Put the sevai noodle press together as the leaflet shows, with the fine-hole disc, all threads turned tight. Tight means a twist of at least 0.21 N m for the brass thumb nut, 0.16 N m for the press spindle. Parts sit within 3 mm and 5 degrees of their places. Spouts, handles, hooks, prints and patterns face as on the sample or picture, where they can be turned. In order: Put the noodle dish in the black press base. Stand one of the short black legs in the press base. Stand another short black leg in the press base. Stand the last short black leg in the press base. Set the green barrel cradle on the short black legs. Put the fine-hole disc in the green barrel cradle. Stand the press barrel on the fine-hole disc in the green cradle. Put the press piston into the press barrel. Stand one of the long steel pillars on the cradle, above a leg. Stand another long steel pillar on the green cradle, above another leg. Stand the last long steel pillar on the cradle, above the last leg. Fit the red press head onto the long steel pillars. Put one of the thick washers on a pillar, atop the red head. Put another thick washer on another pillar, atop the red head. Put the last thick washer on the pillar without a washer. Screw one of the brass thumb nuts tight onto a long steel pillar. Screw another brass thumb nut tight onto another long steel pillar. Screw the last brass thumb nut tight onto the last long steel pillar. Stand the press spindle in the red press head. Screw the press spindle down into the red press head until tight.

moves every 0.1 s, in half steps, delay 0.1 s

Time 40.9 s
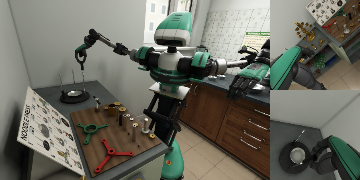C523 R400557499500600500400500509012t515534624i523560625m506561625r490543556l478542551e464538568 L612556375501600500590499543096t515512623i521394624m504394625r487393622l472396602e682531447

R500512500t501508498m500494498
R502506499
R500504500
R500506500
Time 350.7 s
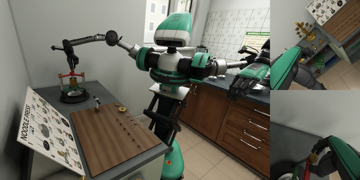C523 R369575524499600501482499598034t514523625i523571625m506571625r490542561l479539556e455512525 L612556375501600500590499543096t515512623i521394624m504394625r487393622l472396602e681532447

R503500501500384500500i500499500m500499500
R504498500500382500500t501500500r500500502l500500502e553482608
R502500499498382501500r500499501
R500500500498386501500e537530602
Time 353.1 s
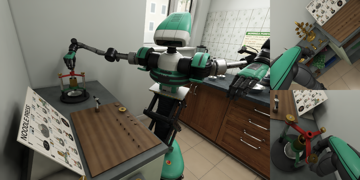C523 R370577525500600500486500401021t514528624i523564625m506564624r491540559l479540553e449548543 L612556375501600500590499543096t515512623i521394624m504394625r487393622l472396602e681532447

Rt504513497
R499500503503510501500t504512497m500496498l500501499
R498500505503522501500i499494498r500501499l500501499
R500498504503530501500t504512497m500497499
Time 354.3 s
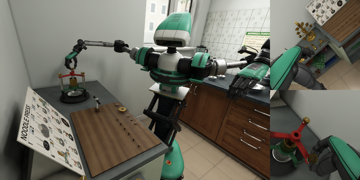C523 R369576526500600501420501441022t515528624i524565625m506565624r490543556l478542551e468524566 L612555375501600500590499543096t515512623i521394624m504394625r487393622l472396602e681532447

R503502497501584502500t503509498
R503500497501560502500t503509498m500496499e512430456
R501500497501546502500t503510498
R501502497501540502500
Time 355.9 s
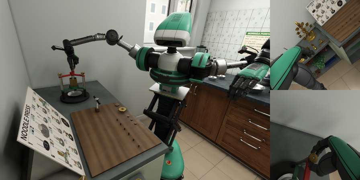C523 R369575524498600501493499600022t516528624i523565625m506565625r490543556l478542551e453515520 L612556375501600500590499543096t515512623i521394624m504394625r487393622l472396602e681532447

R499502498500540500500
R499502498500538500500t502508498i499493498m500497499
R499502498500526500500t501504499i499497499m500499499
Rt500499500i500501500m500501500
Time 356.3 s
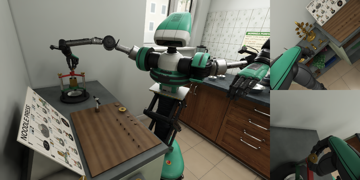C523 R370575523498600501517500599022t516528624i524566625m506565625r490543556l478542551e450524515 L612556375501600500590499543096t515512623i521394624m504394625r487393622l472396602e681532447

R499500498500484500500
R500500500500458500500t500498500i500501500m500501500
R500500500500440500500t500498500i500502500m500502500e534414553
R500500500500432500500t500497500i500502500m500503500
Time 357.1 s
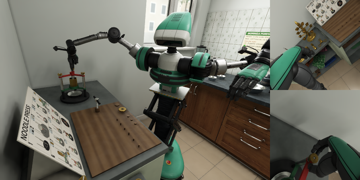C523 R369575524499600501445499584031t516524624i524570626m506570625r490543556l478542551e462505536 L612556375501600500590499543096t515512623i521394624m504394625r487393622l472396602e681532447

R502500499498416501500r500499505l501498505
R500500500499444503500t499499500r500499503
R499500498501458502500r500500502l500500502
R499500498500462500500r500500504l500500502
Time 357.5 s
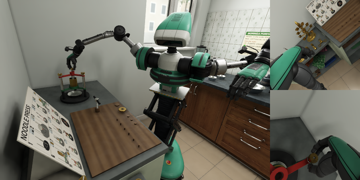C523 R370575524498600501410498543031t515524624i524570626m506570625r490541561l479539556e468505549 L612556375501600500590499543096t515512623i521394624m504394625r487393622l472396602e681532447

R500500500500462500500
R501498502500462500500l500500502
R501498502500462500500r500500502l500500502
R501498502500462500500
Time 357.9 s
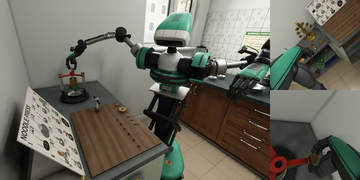C523 R370575525499600501402499518032t515523624i524570626m506570625r490541564l478539558e470508556 L612556375501600500590499543096t515512623i521394624m504394625r487393622l472396602e681532447

R501500502500462500500r500499501l501500502e506522530
R498500501500460500500
R500500500500460500500
R500500500500456500500
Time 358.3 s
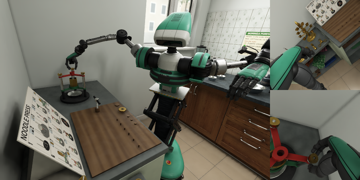C523 R370575525499600501400499491032t515523624i524570626m506570625r490540566l479539560e470514563 L612556375501600500590499543096t515512623i521394624m504394625r487393622l472396602e681532447

R499500503500438500500
R499500503500416500500
R499500503500400500500
R498500501500392500500i500498499
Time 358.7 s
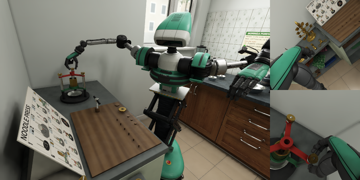C523 R370576525499600501415500448032t515523624i524570626m506570625r490540566l479539560e467528568 L612556375501600500590499543096t515512623i521394624m504394625r487393622l472396602e681532447

R499500498500404500500t500504500i500494499m500496500
R499500498501430502500i500495500
R501500502503452501500t500504500m500496500
R500498504503460501500i500501500m500501500l500500499
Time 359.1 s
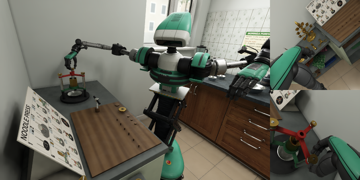C523 R370576525499600500458500409026t516525624i524565625m506566625r490540566l479539560e457542559 L612556375501600500590499543096t515512623i521394624m504394625r487393622l472396602e681532447

R498502505502464499500t500511498i499497499m500497499r500500498l500500498
R498504505502468499500t501517495i499493497m500493497r500500497l500500497
R500502500502472499500t501517495i499491497r500500497
R502500499t501517495i499489497m500492497r500500497l501501497
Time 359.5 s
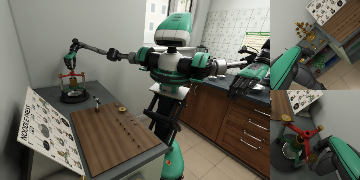C523 R370577525500600499481500402022t516529624i524566625m506565624r490540563l479539557e450548544 L612556375501600500590499543096t515512623i521394624m504394625r487393622l472396602e681532447

R502500499503500501500r500500497
R500500504503516501500i499491498m500493498r500500497l501501498
R500500504503528501500t502517495i499492498m499494498r500500497l500500498
R500498500503534501500t502515496m499494498l500500498
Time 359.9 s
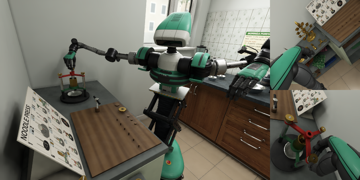C523 R370577525500600500480500402022t515528624i524564625m507565624r491540560l479540555e452549549 L612556375501600500590499543096t515512623i521394624m504394625r487393622l472396602e681532447

R499498498502536499500t502514496i498493498r500501497l500500498e542438573
R499500498500538500500t503513496m500494498l500501498
R500500500500542500500t503513497m500495499
R502500499500564500500t502510498i500496499m500497500r499501499l500501499
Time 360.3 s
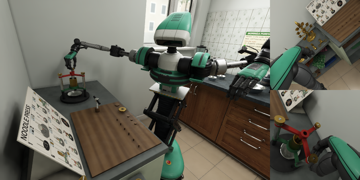C523 R370576525499600501456501410022t515528624i523565625m506565624r491541557l479541552e460536561 L612555375501600500590499543096t515512623i521394624m504394625r487393622l472396602e682532447

R500500500500588500500m500497499l500501499
R502502499498588501500t502509498r499502499
R502502499498564501500t502510498
R501500497500546500500t503510498i499495499m500495499
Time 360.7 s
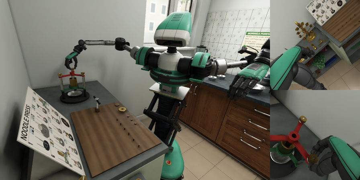C523 R370576525499600501420500440023t515528624i524565625m506565625r490542556l478542551e467525566 L612556375501600500590499543096t515512623i521394624m504394625r487393622l472396602e682532447

R500500500500540500500t503511497i499494498m500494498
R500500500500540500500
R502500499500538500500m500495498
R501500497500538500500t503510498i499494499
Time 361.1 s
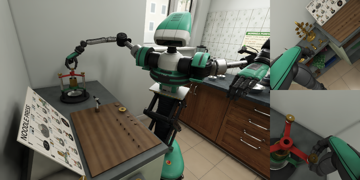C523 R370576525499600500405499470022t515528624i524565625m506565625r490543556l478542551e470514563 L612556375501600500590499543096t515512623i521394624m504394625r487393622l472396602e682532447

R501500497500538500500t503511497
R499500498500540500500t503512497i498493498m500494498
R501500497500540500500
R501500497500540500500
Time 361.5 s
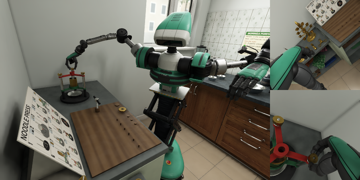C523 R369575525498600501400498496022t515528624i524565625m506565625r490543556l478542551e471506556 L612556375501600500590499543096t515512623i521394624m504394625r487393622l472396602e682532447

R501500497500538500500
R499500498500528500500e497478462
hold
hold
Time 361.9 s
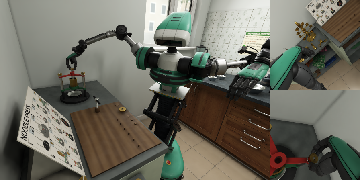C523 R369575525498600501402498517022t515528624i523565625m506565625r490543556l478542551e470502549 L612556375501600500590499543096t515512623i521394624m504394625r487393622l472396602e681532447

hold
hold
R502502499499546498500e488496468
R502502499499592498500e471500443
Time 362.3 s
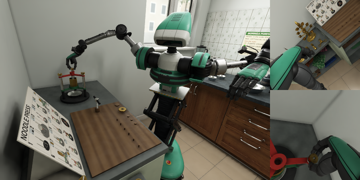C523 R369575525498600501402498519022t515528624i523565625m506565625r490543556l478542551e470501548 L612555375501600500590499543096t515512623i521394624m504394625r487393622l472396602e681532447

R499502498502618499500
R498500496500618500500e446530419
R499500498500618500500
R500502500500614500500
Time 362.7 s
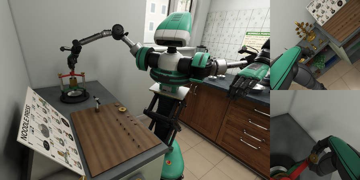C523 R369575524498600501435498576022t515528624i523565625m506566625r490543556l478542551e463503536 L612556375501600500590499543096t515512623i521394624m504394625r487393622l472396602e681532447

R502502499499590498500
R501502497499562498500
R500500500499544498500
R500500500500540500500
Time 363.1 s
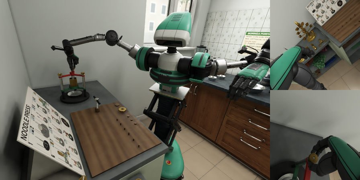C523 R369575523498600501495499600022t516528624i523565625m506565625r490543556l478542551e453517520 L612556375501600500590499543096t515512623i521394624m504394625r487393622l472396602e681532447

R500502500500540500500
R500502500500536500500t501508498i500495499m500496499
Rt500503500i500498500m500499500
R500502500499502498500t500499500i500501500m500501500
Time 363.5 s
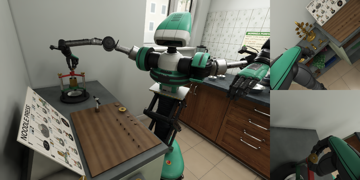C523 R369575523498600501518499598023t516528624i524565625m506565625r490543556l478542551e450525514 L612556375501600500590499543096t515512623i521394624m504394625r487393622l472396602e681532447

R500500500499476498500t500499500i499501500m500501500
R500500500500452500500t500498500i499502500m500502500
R502498499498438501500t500498500i500502500m500502500e535412557
R502498499498426501500i500502500m500502500
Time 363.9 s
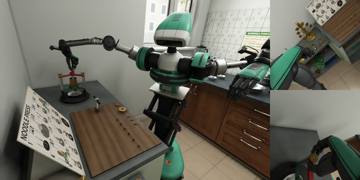C523 R369575523499600501506499600026t516526624i523568625m506567625r490543556l478542551e451520518 L612556375501600500590499543096t515512623i521394624m504394625r487393622l472396602e681532447

R500498500501408502500
R500498500501392502500
R503500501500384500500t500499500i500499500r500499502l500499501e554462605
R503500501500396500500i501500500m500501500r500498504l500498504
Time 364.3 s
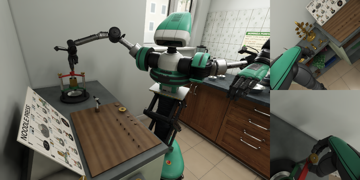C523 R369575524499600501440499580030t516525624i523569625m506569625r490543556l478542551e463505539 L612556375501600500590499543096t515512623i521394624m504394625r487393622l472396602e681532447

R502500499500424500500i500501500r500499503l500499503
R499500498500450500500i500501500r500499506l501499505
R499500498500460500500t499499500l501499504
R500500500500462500500r500499504l501499504
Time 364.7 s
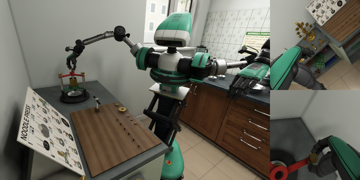C523 R369575524499600501409499541031t516524624i523570625m506570625r490541562l478540556e468506550 L612556375501600500590499543096t515512623i521394624m504394625r487393622l472396602e681532447

R501498502499462503500r500500502
R501498502498462501500r500500502l500500502
R501498502500462500500
R498498501500462500500
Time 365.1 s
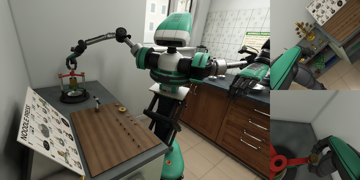C523 R370575525499600501401499516032t515523624i523570625m506570625r490540565l478539559e470509557 L612556375501600500590499543096t515512623i521394624m504394625r487393622l472396602e681532447

R500500500500462500500e506522528
R500500500500462500500
R501500502500462500500
R501500502500450500500
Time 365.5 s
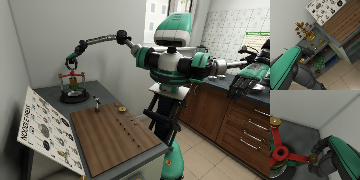C523 R370576525499600501400499493032t515523624i523570625m506570625r490540566l478539560e470513562 L612556375501600500590499543096t515512623i521394624m504394625r487393622l472396602e681532447

R499500503500430500500
R499500503500410500500
R498500501500398500500
R498500501500394500500t500502500i500498500m500498500
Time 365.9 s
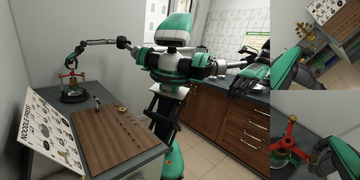C523 R370576526500600500418500443032t515523624i523570625m506570625r490540566l478539560e466530567 L612556375501600500590499543096t515512623i521394624m504394625r487393622l472396602e681532447

R499500498501412502500t500505500i500496500m500496500
R500500500501438502500i500496500m500496500
R501498502503456501500t500502500i500499500m500499500
R500500504503460501500t500505499i500499500m500499500l501500499
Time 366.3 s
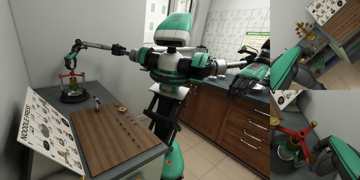C523 R370576525500600500459500409026t516526625i523566625m506566625r490540566l478539560e457543558 L612556375501600500590499543096t515512623i521394624m504394625r487393622l472396602e681532447

R498504505502464499500t501512497i499496499m500496499r500500497l501500497
R497506503502468499500t501517495i499493498m500493497
R499502498502476499500r500500497l501500497
R501500497t499516496i499491498m499492498r500500497l501500497
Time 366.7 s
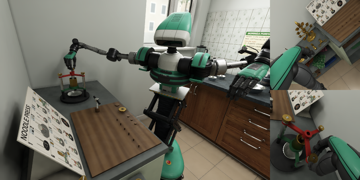C523 R370577525500600499483499402022t517529624i523566625m507566624r490540563l479539557e450548544 L612556375501600500590499543096t515512623i521394624m504394625r487393622l472396602e681532447

Rt499516495
Ri500493498r500500497l500500498
Rt500515496i500495499m500494498r500501497l500500498
Rt500514496i500496499m500495498l500501498
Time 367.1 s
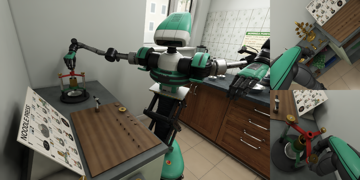C523 R370577525501600499486500401021t515528624i524564625m506565625r490540560l479539554e450548543 L612555375501600500590499543096t515512623i521394624m504394625r487393622l472396602e681532447

Rt500513497i499497499r500501498l500501498
R496502502503506501500t500511497m501496498r500501498
R497502503503516501500i499498499l500501499
R497500503503528501500m500497499r500501499
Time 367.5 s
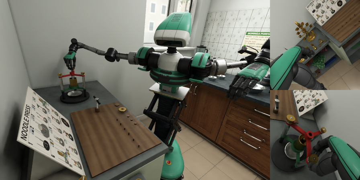C523 R370577525501600500485500401022t515528624i523564625m506565625r490541557l479540552e450548543 L612556375501600500590499543096t515512623i521394624m504394625r487393622l472396602e681532447

R497500503503534501500t501512497i500497499m500496499r499501499l500501499
R497500499500538500500t502514497i500495499m500493498r499501499
R499500498500540500500i499494499
R499500498500542500500i499495499
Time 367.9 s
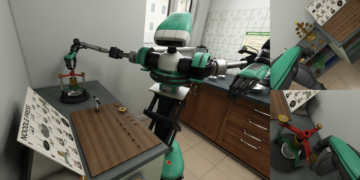C523 R370576525500600501462501407022t515528624i524564625m507566625r490542556l478541551e458539559 L612556375501600500590499543096t515512623i521394624m504394625r487393622l472396602e681532447

R497502499500564500500t502513497i499496499
R498502501500592500500t502511497i499497499m499494498
R501502502498588501500t502511497i499498499m499496498
R502502499498564501500t501509498m499497499
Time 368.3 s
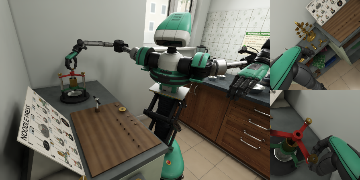C523 R370576525500600501423501436022t515528624i524565625m506566625r490543556l478541551e467524566 L612556375501600500590499543096t515512623i521394624m504394625r487393622l472396602e681532447

R500502500500546500500m500495498
R498502501500540500500t502510497i499495499m500493498
R498502501500538500500t502511497
R500502500500538500500t502512497
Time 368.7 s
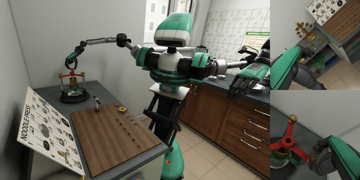C523 R370576525499600501407499464022t515529624i523565625m506566625r490543556l478541551e470515564 L612556375501600500590499543096t515512623i521394624m504394625r487393622l472396602e681532447

R500502500500540500500
R500502500500540500500
R500502500500540500500t501511497e500454454
R500502500499540498500
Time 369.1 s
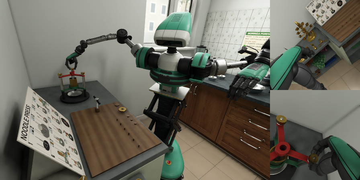C523 R370575525498600501401498490022t516529624i523565625m506566625r490543556l478541551e471507557 L612556375501600500590499543096t515512623i521394624m504394625r487393622l472396602e681532447

R500502500499540498500
R500502500500540500500
R500502500502562499500e490472430
R500502500501592497500e475492432
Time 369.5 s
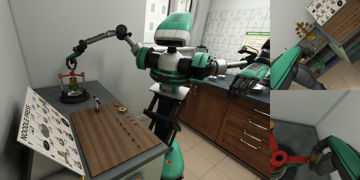C523 R369575524498600500401498513022t515529624i523565625m506566625r490543556l478541551e471501549 L612556375501600500590499543096t515512623i521394624m504394625r487393622l472396602e681532447

R499502498499612498500e457520440
R499500498500618500500t501510498e446538440
R500500500500620500500
R501502502500618500500
